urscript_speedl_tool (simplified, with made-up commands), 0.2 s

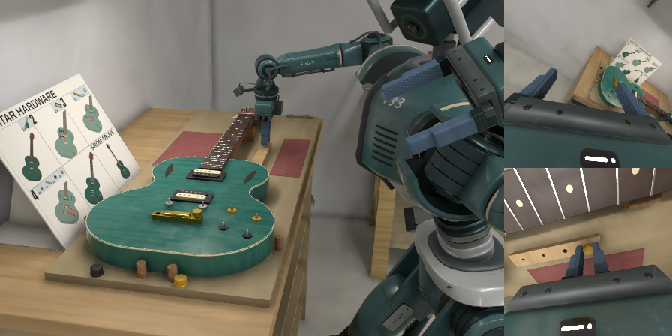R 42 560 1524, 0 100 1, 19 -1 98, 18. L 183 205 645, -88 46 8, -4 -24 97, 110. Base. Camera 616, 0 39 92, 100 -1 0

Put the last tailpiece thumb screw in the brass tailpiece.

right: speedl(in_tool([0.009, -0.037, -0.093, 0.02, 0.03, -0.13]), a=5)
right: rq_move(254)
left: speedl(in_tool([0.000, 0.000, 0.000, 0.00, 0.00, 0.00]), a=5)
left: rq_move(0)
set_base([0.000, 0.000, 0.00])
